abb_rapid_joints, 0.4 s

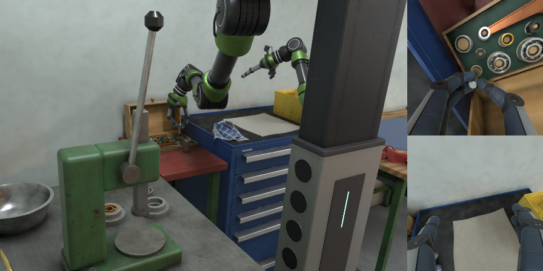R joints 19 13 123 49 -93 81, 627 -299 1192, 76 -9 -64, -12 -99 0, 126, tips 0 -75 146, 12 74 147, -12 74 147. L joints -17 36 62 -32 -89 -104, 677 80 972, -4 -11 -99, 49 86 -11, 3, tips 0 11 145, 12 -10 147, -12 -7 146. Torso joints 735. Base. Camera -764 840 1489, 80 -50 -33, -51 -86 6
T_ROB_R: MoveAbsJ [19.3,12.7,122.7,49.0,-92.6,80.6], vmax, fine, tool0;
T_ROB_R: g_MoveTo 126.1;
T_ROB_R: Set_thumb [0.0,-74.9,145.6];
T_ROB_R: Set_index [11.5,73.7,146.7];
T_ROB_R: Set_middle [-11.5,73.7,146.7];
T_ROB_L: MoveAbsJ [-17.3,36.0,61.6,-32.5,-88.9,-103.5], vmax, fine, tool0;
T_ROB_L: g_MoveTo 2.5;
T_ROB_L: Set_thumb [0.0,11.1,144.7];
T_ROB_L: Set_index [11.5,-9.6,147.0];
T_ROB_L: Set_middle [-11.5,-7.4,146.5];
Set_torso [735.3];
Set_base [0.0,0.0,0.0];

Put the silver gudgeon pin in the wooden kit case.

T_ROB_R: Set_index [11.5,73.6,146.8];
T_ROB_R: Set_middle [-11.5,73.6,146.8];
T_ROB_L: MoveAbsJ [-17.4,36.0,60.5,-32.5,-88.0,-102.9], vmax, fine, tool0;
T_ROB_L: g_MoveTo 0.6;
T_ROB_L: Set_thumb [0.0,5.6,142.7];
T_ROB_L: Set_index [11.5,-2.8,144.0];
T_ROB_L: Set_middle [-11.5,-2.7,144.6];
